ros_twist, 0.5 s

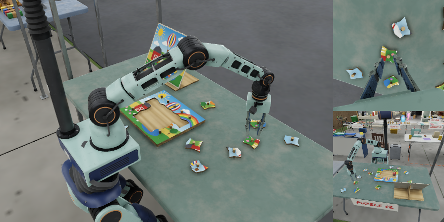R 629 -202 77, 0 0 -100, -64 77 0, 34. Base. Camera -312 -888 1019, 46 66 -59, 81 -59 -3

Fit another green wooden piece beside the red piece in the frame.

twist: {linear: {x: 0.002, y: 0.001, z: -0.082}, angular: {x: 0.00, y: 0.00, z: 0.00}}
gripper: {position: 0.034}
cmd_vel: {linear: {x: 0.000, y: 0.000}, angular: {z: 0.000}}
